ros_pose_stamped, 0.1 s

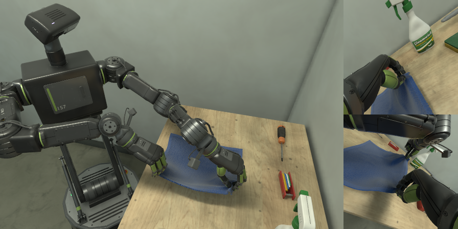R 544 182 1005, 12 11 -99, 72 68 17, 0, tips 17 43 122, 22 59 126, 4 57 125, -12 52 122, -28 54 109. L 724 360 1003, 16 8 -98, -71 -69 -17, 1, tips 16 -41 122, 23 -57 125, 6 -56 124, -10 -43 56, -22 -42 51. Camera 1014 -15 1655, -68 37 -63, 49 87 -1
right_pose: {position: {x: 0.5439, y: 0.1821, z: 1.0049}, orientation: {x: 0.394, y: 0.915, z: 0.076, w: 0.034}}
right_gripper: {position: 0.0000}
right_thumb: {thumb_x: 0.0168, thumb_y: 0.0428, thumb_z: 0.1221}
right_index: {index_x: 0.0219, index_y: 0.0585, index_z: 0.1255}
right_middle: {middle_x: 0.0043, middle_y: 0.0566, middle_z: 0.1248}
right_ring: {ring_x: -0.0124, ring_y: 0.0524, ring_z: 0.1218}
right_little: {little_x: -0.0278, little_y: 0.0542, little_z: 0.1090}
left_pose: {position: {x: 0.7237, y: 0.3596, z: 1.0030}, orientation: {x: -0.916, y: 0.390, z: -0.061, w: 0.067}}
left_gripper: {position: 0.0007}
left_thumb: {thumb_x: 0.0163, thumb_y: -0.0409, thumb_z: 0.1225}
left_index: {index_x: 0.0233, index_y: -0.0569, index_z: 0.1248}
left_middle: {middle_x: 0.0060, middle_y: -0.0562, middle_z: 0.1241}
left_ring: {ring_x: -0.0099, ring_y: -0.0430, ring_z: 0.0559}
left_little: {little_x: -0.0217, little_y: -0.0416, little_z: 0.0510}

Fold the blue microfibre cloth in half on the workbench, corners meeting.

right_pose: {position: {x: 0.5432, y: 0.1812, z: 1.0512}, orientation: {x: 0.390, y: 0.908, z: 0.138, w: 0.064}}
right_thumb: {thumb_x: 0.0172, thumb_y: 0.0527, thumb_z: 0.1177}
right_index: {index_x: 0.0208, index_y: 0.0475, index_z: 0.1215}
right_middle: {middle_x: 0.0038, middle_y: 0.0536, middle_z: 0.1227}
right_ring: {ring_x: -0.0124, ring_y: 0.0531, ring_z: 0.1218}
right_little: {little_x: -0.0277, little_y: 0.0541, little_z: 0.1090}
left_pose: {position: {x: 0.7235, y: 0.3582, z: 1.0507}, orientation: {x: -0.913, y: 0.387, z: -0.094, w: 0.090}}
left_gripper: {position: 0.0003}
left_thumb: {thumb_x: 0.0170, thumb_y: -0.0537, thumb_z: 0.1175}
left_index: {index_x: 0.0220, index_y: -0.0492, index_z: 0.1218}
left_middle: {middle_x: 0.0054, middle_y: -0.0508, middle_z: 0.1216}
left_ring: {ring_x: -0.0100, ring_y: -0.0433, ring_z: 0.0557}
left_little: {little_x: -0.0210, little_y: -0.0408, little_z: 0.0518}
